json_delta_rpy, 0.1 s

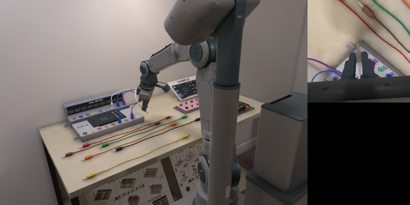R 563 -27 87, 34 -2 -94, -66 71 -26, 11. Base. Camera -393 517 570, 78 -49 -39, -55 -84 -5

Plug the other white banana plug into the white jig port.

{"arm": {"position": {"x": 1.7, "y": 3.1, "z": 3.3}, "rotation": {"roll": 2.3, "pitch": -2.1, "yaw": -2.9}, "grip": 0.00}}
